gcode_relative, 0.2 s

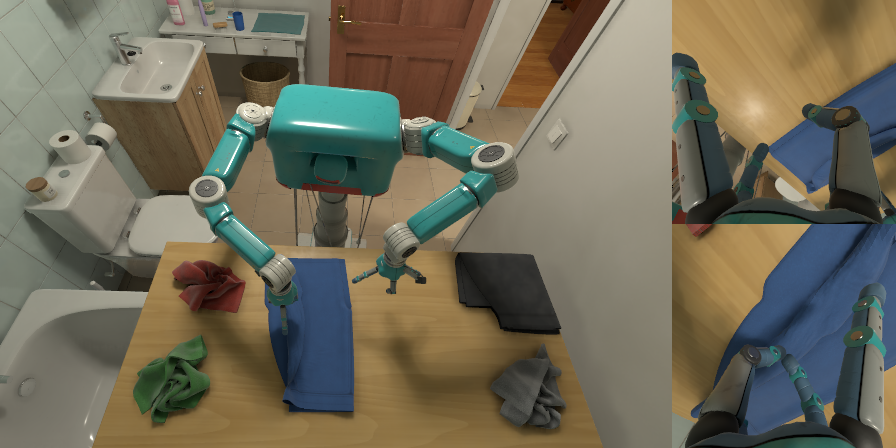R 541 -100 921, 0 -1 -100, -20 98 0, 0, tips 0 -6 122, 91 0 113, 0 6 121, -90 0 114. L 466 196 1000, 1 0 -100, 97 23 1, 56, tips 0 35 123, 96 0 108, 0 -35 123, -96 0 109. Base. Camera 892 47 1881, -57 -2 -82, -9 99 4

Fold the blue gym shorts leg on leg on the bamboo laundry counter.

T1 G91 G1 X-7.4 Y30.4 Z-18.7 A0.1 B0.1 C1.8 S0.3
T1 M100 (thumb) 0.0 2.9 -2.0
T1 M100 (index) -2.9 0.0 2.2
T1 M100 (middle) 0.0 -3.4 -2.5
T1 M100 (ring) 3.0 0.0 2.2
T2 G91 G1 X-1.0 Y16.6 Z-0.3 A-0.1 B0.0 C-1.8 S56.6
